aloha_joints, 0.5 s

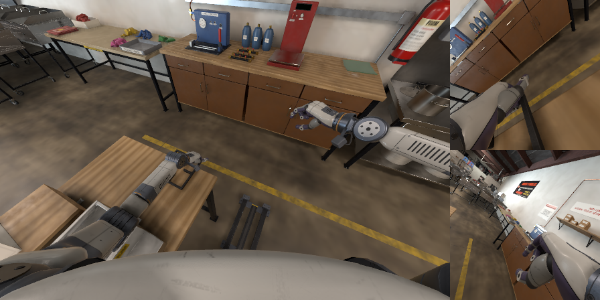R joints 73 79 -87 111 111 -8 -29, 576 -278 1131, 46 34 -82, 66 48 57, 17, tips 15 24 124, 15 69 125, 7 43 74, -10 40 66, -21 39 59. L joints 24 19 -33 66 34 -43 -8, 601 166 760, 0 0 -100, -90 44 0, 0, tips 61 -97 79, 22 -51 75, 5 -50 73, -12 -47 69, -30 -57 84. Torso joints 820. Base. Head 0 52. Camera 126 0 1524, 62 0 -79, 0 -100 0
[0.422, 0.335, -0.585, 1.160, 0.587, -0.743, -0.137, 0.00, 0.061, -0.097, 0.079, 0.022, -0.051, 0.075, 0.005, -0.050, 0.073, -0.012, -0.047, 0.069, -0.030, -0.057, 0.084, 1.276, 1.386, -1.516, 1.935, 1.932, -0.131, -0.512, 0.18, 0.015, 0.024, 0.124, 0.015, 0.069, 0.125, 0.007, 0.043, 0.074, -0.010, 0.040, 0.066, -0.021, 0.039, 0.059, 0.820, 0.000, 0.000, 0.000, -0.001, 0.907]

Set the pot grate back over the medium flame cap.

[0.407, 0.360, -0.573, 1.246, 0.570, -0.795, -0.100, 0.00, 0.064, -0.096, 0.079, 0.022, -0.050, 0.069, 0.005, -0.050, 0.066, -0.012, -0.047, 0.065, -0.030, -0.055, 0.081, 1.275, 1.389, -1.515, 1.939, 1.934, -0.130, -0.515, 0.18, 0.015, 0.024, 0.124, 0.015, 0.070, 0.125, 0.007, 0.043, 0.075, -0.010, 0.040, 0.066, -0.021, 0.039, 0.059, 0.820, 0.000, 0.000, 0.000, -0.002, 0.907]
